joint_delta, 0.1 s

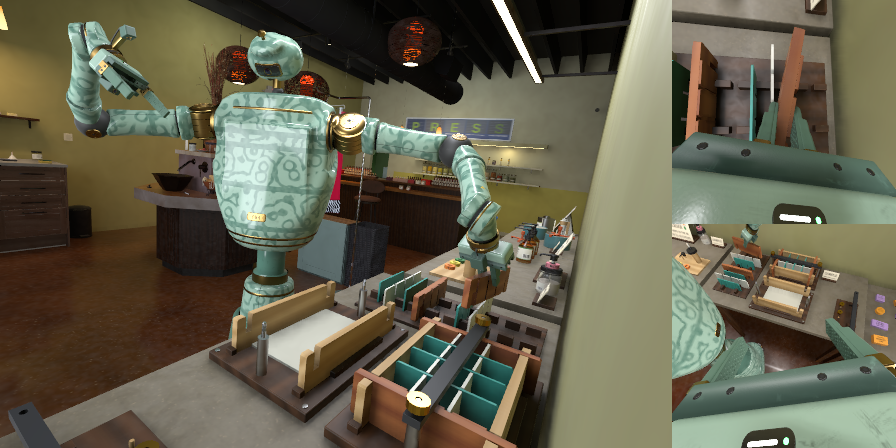R joints 73 58 -37 114 -90 96 -68, 396 -169 1329, 8 78 -62, 98 4 19, 110. L joints 43 87 -69 86 104 -111 4, 226 661 990, -48 35 -80, 59 81 0, 18. Torso joints 443. Base. Camera 1113 422 1245, -97 -18 -18, -20 98 10

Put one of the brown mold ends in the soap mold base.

R500501500500500500500500 L506528509619488477515482 B500500500
